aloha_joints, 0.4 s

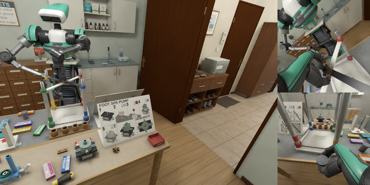R joints 40 44 -100 111 -17 -37 123, 295 20 97, -7 57 -82, 99 12 -1, 22, tips 15 26 124, 24 63 126, 6 63 125, -10 43 56, -22 42 51. L joints 91 16 -99 41 123 -112 -133, 507 149 360, 0 0 -100, 95 32 0, 48, tips 15 -15 124, 23 -78 125, 7 -78 125, -10 -40 63, -22 -40 57. Torso joints 417. Base. Camera 1582 509 772, -88 19 -44, 17 98 8
[1.586, 0.282, -1.726, 0.709, 2.148, -1.949, -2.326, 0.50, 0.015, -0.015, 0.124, 0.023, -0.078, 0.125, 0.007, -0.078, 0.125, -0.010, -0.040, 0.063, -0.022, -0.040, 0.057, 0.695, 0.765, -1.750, 1.938, -0.290, -0.645, 2.148, 0.22, 0.015, 0.026, 0.124, 0.024, 0.063, 0.126, 0.006, 0.063, 0.125, -0.010, 0.043, 0.056, -0.022, 0.042, 0.051, 0.417, 0.000, 0.000, 0.000]

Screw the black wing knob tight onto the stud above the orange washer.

[1.607, 0.566, -1.721, 1.058, 2.299, -1.545, -1.719, 0.50, 0.015, -0.014, 0.124, 0.023, -0.078, 0.125, 0.007, -0.078, 0.125, -0.010, -0.040, 0.066, -0.022, -0.040, 0.059, 0.696, 0.767, -1.750, 1.942, -0.290, -0.647, 2.147, 0.06, 0.016, 0.040, 0.121, 0.022, 0.055, 0.123, 0.006, 0.059, 0.124, -0.010, 0.043, 0.056, -0.022, 0.042, 0.050, 0.417, 0.000, 0.000, 0.000]
